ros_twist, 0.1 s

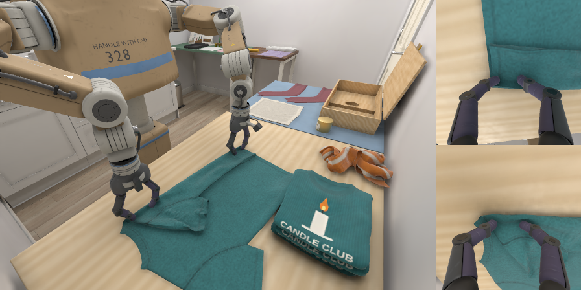R 373 -276 23, 0 -1 -100, 16 99 0, 40, tips 0 -29 146, 0 28 147. L 450 106 23, 0 0 -100, -16 -99 0, 30, tips 0 24 146, 0 -23 147. Base. Camera 740 -439 468, -48 67 -57, 82 57 -1

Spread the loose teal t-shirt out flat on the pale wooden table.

right_twist: {linear: {x: -0.016, y: 0.002, z: 0.003}, angular: {x: 0.00, y: 0.00, z: 0.00}}
right_gripper: {position: 0.040}
right_thumb: {thumb_x: 0.000, thumb_y: 0.000, thumb_z: 0.000}
right_index: {index_x: 0.000, index_y: 0.000, index_z: 0.000}
left_twist: {linear: {x: -0.027, y: 0.009, z: -0.003}, angular: {x: 0.00, y: 0.00, z: 0.00}}
left_gripper: {position: 0.031}
left_thumb: {thumb_x: 0.000, thumb_y: 0.000, thumb_z: 0.000}
left_index: {index_x: 0.000, index_y: 0.000, index_z: 0.000}
cmd_vel: {linear: {x: 0.000, y: 0.000}, angular: {z: 0.00}}
